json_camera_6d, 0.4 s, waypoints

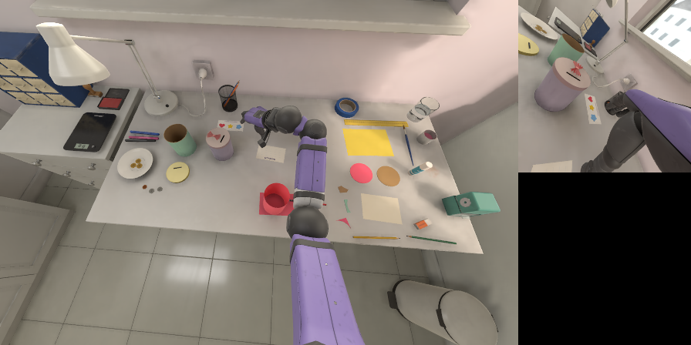R -25 -173 698, -6 20 98, -74 -67 9, 93, tips 15 -9 122, 21 103 119, 4 105 123, -13 105 119, -28 102 98. Base. Camera 694, 0 -40 -92
{"arm": {"position": [-0.025, -0.173, 0.698], "rotation": [-0.670, 0.717, -0.194, -0.740, -0.666, 0.091], "gripper": 0.093, "thumb": [0.015, -0.009, 0.122], "index": [0.021, 0.103, 0.119], "middle": [0.004, 0.105, 0.123], "ring": [-0.013, 0.105, 0.119], "little": [-0.028, 0.102, 0.098]}, "base": [0.000, 0.000, 0.000]}

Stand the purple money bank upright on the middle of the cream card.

{"arm": {"position": [-0.100, -0.175, 0.658], "rotation": [-0.836, 0.370, -0.405, -0.455, -0.881, 0.133], "gripper": 0.093, "thumb": [0.015, -0.010, 0.122], "index": [0.021, 0.103, 0.119], "middle": [0.004, 0.106, 0.123], "ring": [-0.013, 0.106, 0.119], "little": [-0.028, 0.102, 0.098]}, "base": [0.000, 0.000, 0.000]}
